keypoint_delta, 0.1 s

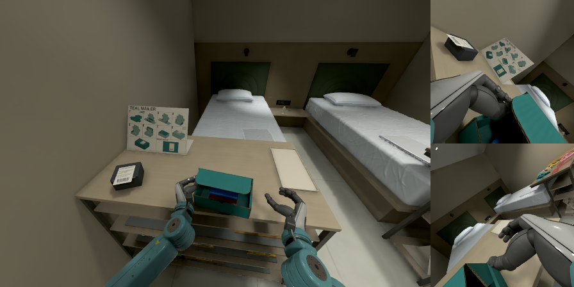R 208 420 312, -37 22 90, 93 5 36, 47, tips 15 16 124, 21 78 126, 4 78 125. L -78 459 416, 56 13 82, 83 -13 -55, 0, tips 17 -35 125, 25 -47 125, 4 -50 125. Base. Head 4 34. Camera 590, 0 56 83, 100 0 0

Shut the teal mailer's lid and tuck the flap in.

R504488505482518484504514501t500492500i500508500m500508500 L500500500504498497497500503t503471487i495511495m500508496 B500500500 E500500
